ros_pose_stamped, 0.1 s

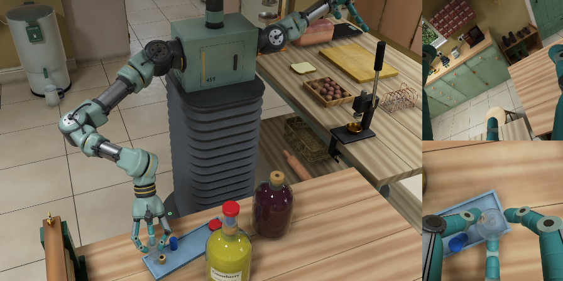R 570 -394 86, 50 -7 -87, -55 -80 -25, 33, tips 0 -24 146, 21 13 146, -21 12 146. L 346 345 589, 97 0 -23, -1 -100 -4, 142, tips 0 82 147, 71 -41 147, -71 -41 147. Base. Camera 1276 -485 1027, -73 28 -63, 35 94 0
right_pose: {position: {x: 0.5704, y: -0.3940, z: 0.0862}, orientation: {x: -0.913, y: 0.316, z: -0.255, w: 0.049}}
right_gripper: {position: 0.0327}
right_thumb: {thumb_x: 0.0000, thumb_y: -0.0242, thumb_z: 0.1461}
right_index: {index_x: 0.0208, index_y: 0.0126, index_z: 0.1458}
right_middle: {middle_x: -0.0213, middle_y: 0.0121, middle_z: 0.1457}
left_pose: {position: {x: 0.3462, y: 0.3448, z: 0.5885}, orientation: {x: -0.784, y: 0.017, z: -0.620, w: 0.012}}
left_gripper: {position: 0.1421}
left_thumb: {thumb_x: 0.0000, thumb_y: 0.0820, thumb_z: 0.1466}
left_index: {index_x: 0.0711, index_y: -0.0411, index_z: 0.1465}
left_middle: {middle_x: -0.0711, middle_y: -0.0410, middle_z: 0.1465}
base: {forward: 0.0000, left: 0.0000, turn_left: 0.000}

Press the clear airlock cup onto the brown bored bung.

right_pose: {position: {x: 0.5701, y: -0.3893, z: 0.1217}, orientation: {x: -0.913, y: 0.316, z: -0.255, w: 0.049}}
right_gripper: {position: 0.0179}
right_thumb: {thumb_x: 0.0000, thumb_y: -0.0154, thumb_z: 0.1429}
right_index: {index_x: 0.0100, index_y: 0.0047, index_z: 0.1410}
right_middle: {middle_x: -0.0112, middle_y: 0.0062, middle_z: 0.1416}
left_pose: {position: {x: 0.3462, y: 0.3449, z: 0.5885}, orientation: {x: -0.785, y: 0.017, z: -0.620, w: 0.011}}
